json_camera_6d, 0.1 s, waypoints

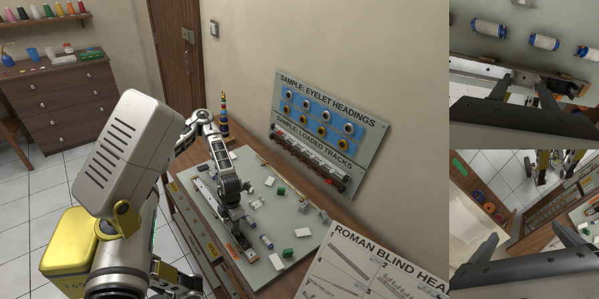R 11 378 401, 1 77 64, -11 -63 77, 110. L 22 273 925, 2 77 64, 52 54 -66, 55. Base. Camera 862, -1 -77 -64
{"right": {"position": [0.011, 0.378, 0.401], "rotation": [-0.994, 0.081, -0.076, -0.110, -0.634, 0.766], "gripper": 0.110}, "left": {"position": [0.022, 0.273, 0.925], "rotation": [0.852, -0.346, 0.392, 0.523, 0.541, -0.659], "gripper": 0.055}, "base": [0.000, 0.000, 0.000]}

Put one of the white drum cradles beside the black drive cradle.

{"right": {"position": [0.011, 0.377, 0.401], "rotation": [-0.994, 0.081, -0.076, -0.110, -0.633, 0.766], "gripper": 0.110}, "left": {"position": [0.022, 0.275, 0.927], "rotation": [0.851, -0.342, 0.399, 0.525, 0.534, -0.663], "gripper": 0.067}, "base": [0.000, 0.000, -0.001]}
